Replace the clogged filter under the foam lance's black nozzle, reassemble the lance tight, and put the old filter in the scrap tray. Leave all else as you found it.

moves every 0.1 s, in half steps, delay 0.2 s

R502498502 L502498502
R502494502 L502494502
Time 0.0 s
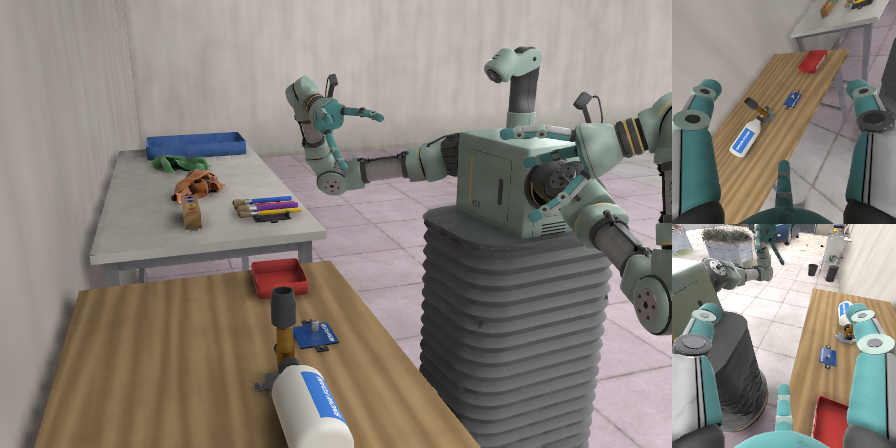C517 R509552595550532419416543466142t500418647i571541647m429541647e499594672 L580552495415538537541502591142t500582647i571459647m429459647e631597459

R502484502e500486500 L502484502e500488500
R502470502e500472500 L502470502e498474500
R502454504e500458500 L502454504e498458500
R502442504e498446498 L502440504e500444498
R502438504e498444496 L502438504e502440498
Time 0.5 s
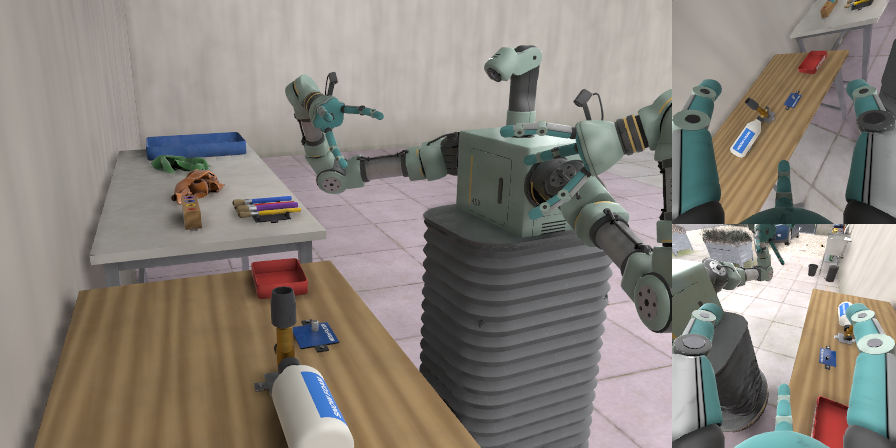C517 R509549595550532419417543466142t500418647i571541647m429541647e499590671 L580550495415539537541502591142t500582647i571459647m429459647e631594459

R502442502e498444498 L502440502e502444498
R502448502e500450498 L502448502e500452500
R502450502e500452500 L502448502e498454500
R502450502e500452500 L502450502e498454502
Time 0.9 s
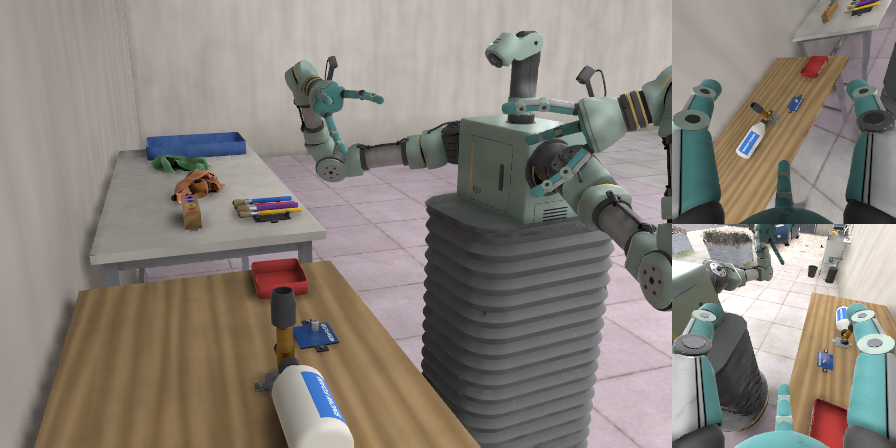C517 R509540595550532419417543466142t500418647i571541647m429541647e499581671 L580540495415539537541502591142t500582647i571459647m429459647e632584459

R502446502e500448500 L502446504e498450500
R502448504e500450500 L502448504e500452500
R502450504e500452500 L502450504e500454500
R502452504e500454498 L502450502e500456500
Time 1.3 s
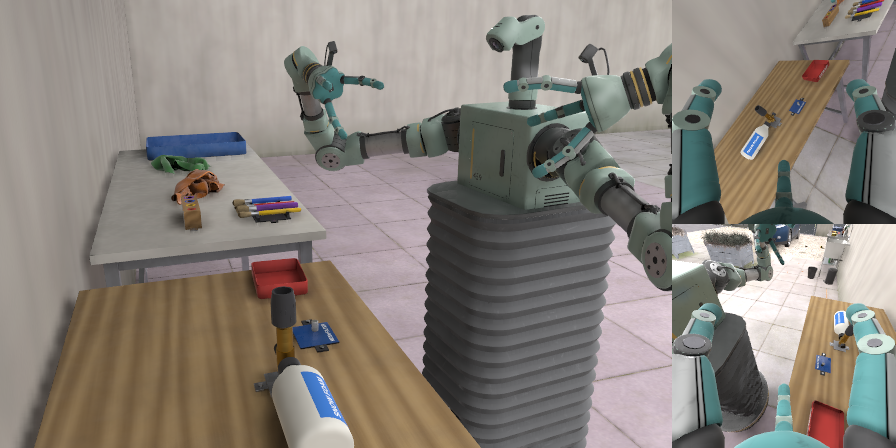C517 R509531595550532419417543466142t500418647i571541647m429541647e499572671 L580531495415538537541502591142t500582647i571459647m429459647e632575459

R502448502e500452498 L502448502e498452500
R502446502e500450498 L502446502e498450500
R504448502e500450500 L502448502e498452500
R504452502e500454500 L502452504e498456502
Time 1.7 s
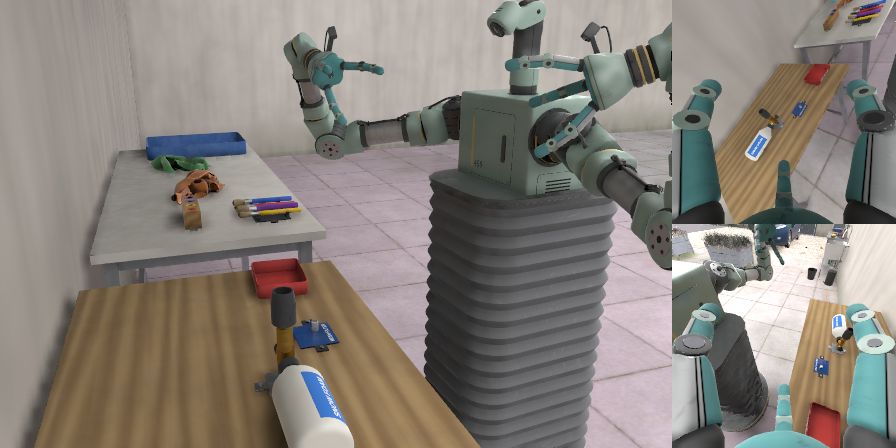C517 R509523596550532419417543466142t500418647i571541647m429541647e499564671 L580523495415538537541502591142t500582647i571459647m429459647e632567459

R502458502e502458502 L502458504e496462502
R502468504e504468502 L502468504e494472504
hold
hold
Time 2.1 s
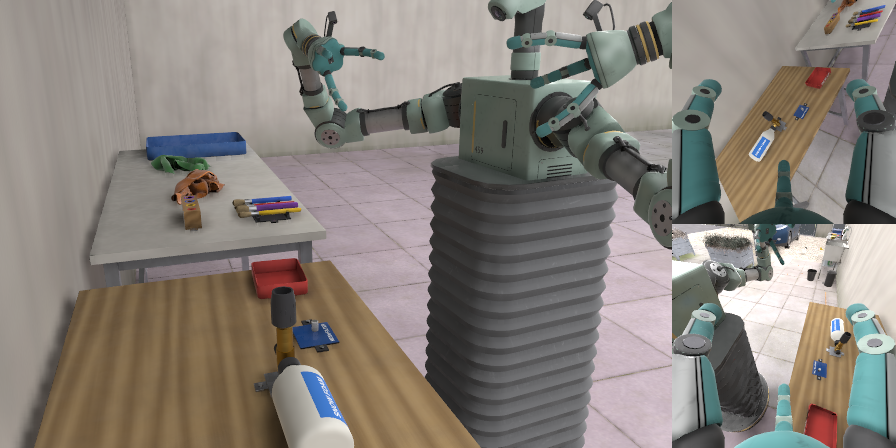C517 R509515595550532419416543466142t500418647i571541647m429541647e499557671 L580516495415538537541502591142t500582647i571459647m429459647e632560459

hold
hold
hold
hold
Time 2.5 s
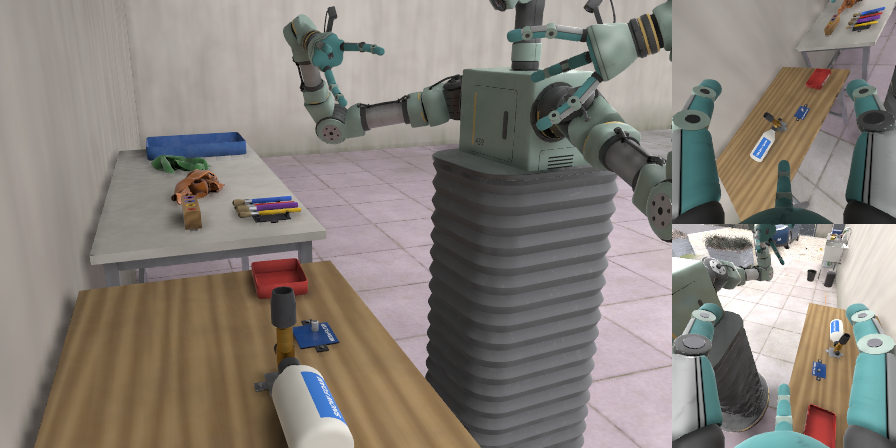C517 R509514596550532419416543466142t500418647i571541647m429541647e500556672 L580515495415538537541502591142t500582647i571459647m429459647e631560459

hold
R502496502 B503503502
B510511507
B520522514
B529532521
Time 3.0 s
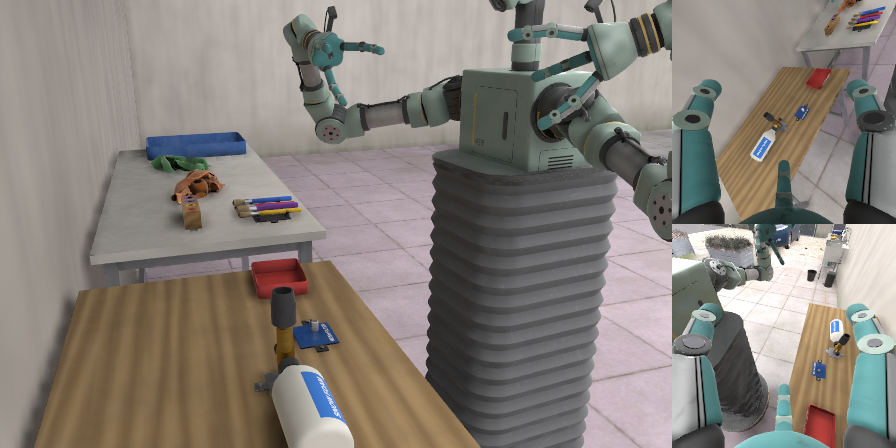C517 R509514594550531419417543465142t500418647i571541647m429541647e498556669 L581514495415539536540503592142t500582647i571459647m429459647e632559457

B536540527
B541545531
B544548532
B545549532
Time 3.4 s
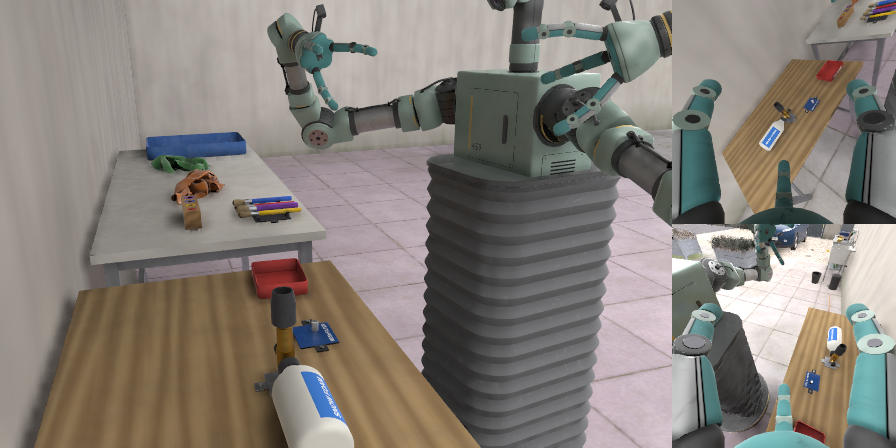C517 R501514566556532423419543459142t500418647i571541647m429541647e487556641 L581515472413539530533502594142t500582647i571459647m429459647e635560440

B542547531
B537541528
B531534523
B524525517
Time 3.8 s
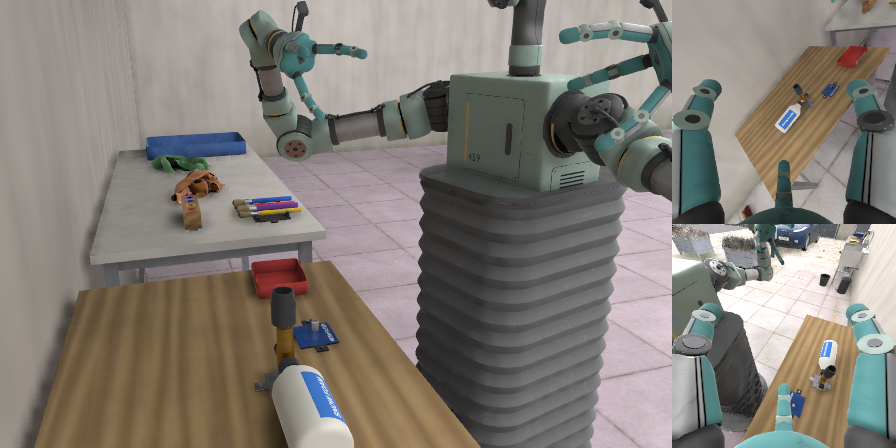C517 R496514531562532429423543453142t500418647i571541647m429541647e475556606 L584515444410538523525502597142t500582647i571459647m429459647e640559418

B514516510
hold
hold
hold
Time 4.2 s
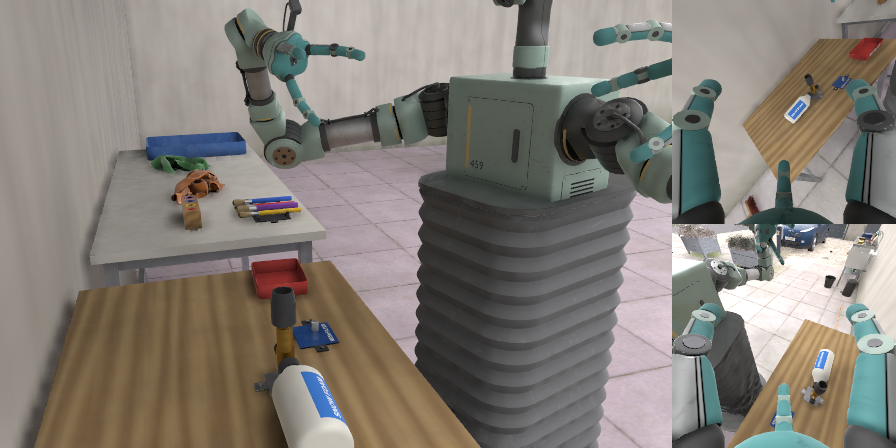C517 R495514518565532431425543450142t500418647i571541647m429541647e472556592 L586515434410539520522502598142t500582647i571459647m429459647e643559409

hold
hold
hold
hold
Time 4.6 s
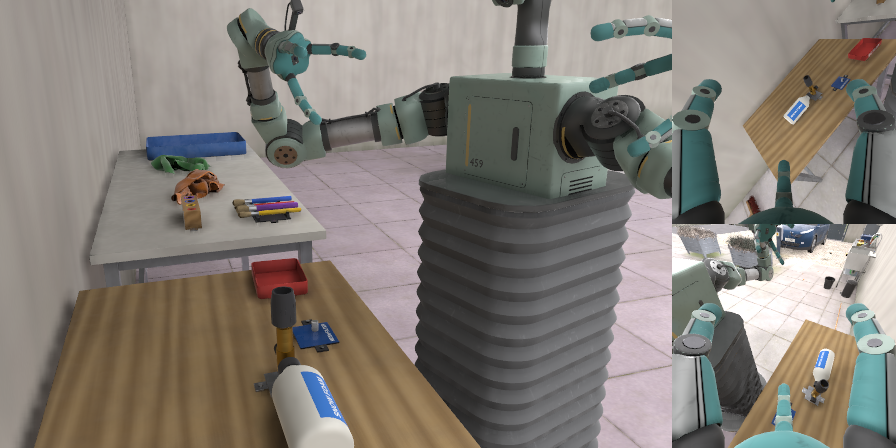C517 R496514521565532430425543450142t500418647i571541647m429541647e472556592 L586514437410539519522502598142t500582647i571459647m429459647e643559410

hold
hold
hold
hold
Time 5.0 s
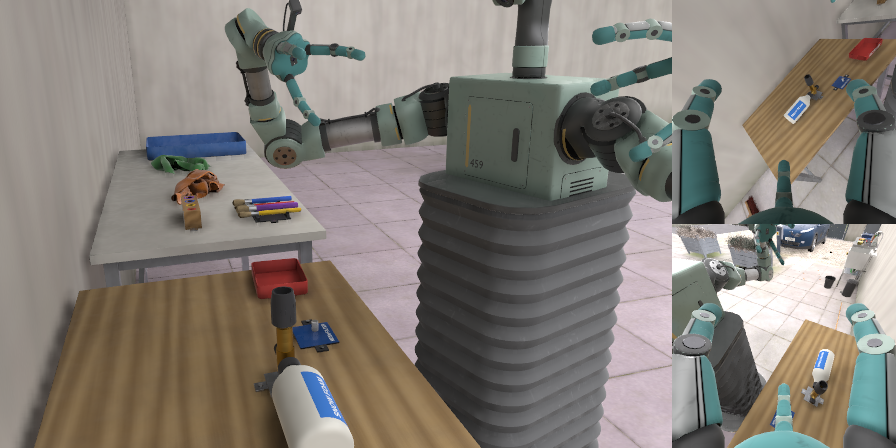C517 R496514519565532431425543450142t500418647i571541647m429541647e472556592 L586514435410538520522502598142t500582647i571459647m429459647e643559410

hold
R496510492508506502500t500502500i498499500m502499500 L476516499496498494500t500497500i498501500m502501500
R494520482518514502500t500511500i491495500m509495500 L450534497490496486500t500489500i490506500m510506500
R491532474526522505500t500512500i490494500m510494500 L420556496485494478500t500488500i490506500m510506500
